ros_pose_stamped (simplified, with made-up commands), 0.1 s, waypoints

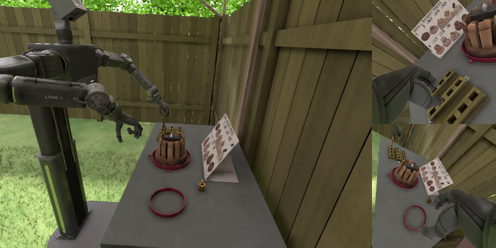R 433 -329 370, 0 1 -100, 76 65 1, 50, tips 13 8 105, 20 70 105, 5 71 105, -8 33 55, -17 32 50. L 465 421 184, 0 -1 -100, -99 15 0, 21, tips 12 -23 105, 20 -56 105, 5 -56 105, -9 -34 55, -19 -34 49. Base. Camera 652 -977 715, -1 92 -39, 100 3 5
right_pose: {position: {x: 0.4327, y: -0.3294, z: 0.3701}, orientation: {x: 0.420, y: 0.908, z: 0.003, w: 0.001}}
right_gripper: {position: 0.0498}
right_thumb: {thumb_x: 0.0125, thumb_y: 0.0081, thumb_z: 0.1047}
right_index: {index_x: 0.0199, index_y: 0.0704, index_z: 0.1052}
right_middle: {middle_x: 0.0050, middle_y: 0.0706, middle_z: 0.1054}
right_ring: {ring_x: -0.0081, ring_y: 0.0335, ring_z: 0.0553}
right_little: {little_x: -0.0175, little_y: 0.0324, little_z: 0.0498}
left_pose: {position: {x: 0.4652, y: 0.4213, z: 0.1845}, orientation: {x: 0.651, y: -0.759, z: 0.001, w: 0.004}}
left_gripper: {position: 0.0208}
left_thumb: {thumb_x: 0.0122, thumb_y: -0.0227, thumb_z: 0.1047}
left_index: {index_x: 0.0199, index_y: -0.0563, index_z: 0.1051}
left_middle: {middle_x: 0.0049, middle_y: -0.0559, middle_z: 0.1053}
left_ring: {ring_x: -0.0085, ring_y: -0.0340, ring_z: 0.0550}
left_little: {little_x: -0.0185, little_y: -0.0339, little_z: 0.0488}
base: {forward: 0.0000, left: 0.0000, turn_left: 0.000}

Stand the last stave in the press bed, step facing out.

right_pose: {position: {x: 0.4328, y: -0.3296, z: 0.3700}, orientation: {x: 0.414, y: 0.910, z: 0.003, w: 0.002}}
right_gripper: {position: 0.0505}
right_thumb: {thumb_x: 0.0125, thumb_y: 0.0083, thumb_z: 0.1047}
right_index: {index_x: 0.0199, index_y: 0.0706, index_z: 0.1052}
right_middle: {middle_x: 0.0059, middle_y: 0.0708, middle_z: 0.1054}
right_ring: {ring_x: -0.0081, ring_y: 0.0335, ring_z: 0.0555}
right_little: {little_x: -0.0181, little_y: 0.0324, little_z: 0.0492}
left_pose: {position: {x: 0.4599, y: 0.4827, z: 0.1817}, orientation: {x: 0.680, y: -0.733, z: 0.000, w: 0.004}}
left_gripper: {position: 0.0201}
left_thumb: {thumb_x: 0.0123, thumb_y: -0.0233, thumb_z: 0.1047}
left_index: {index_x: 0.0199, index_y: -0.0559, index_z: 0.1055}
left_middle: {middle_x: 0.0048, middle_y: -0.0553, middle_z: 0.1053}
left_little: {little_x: -0.0184, little_y: -0.0338, little_z: 0.0487}
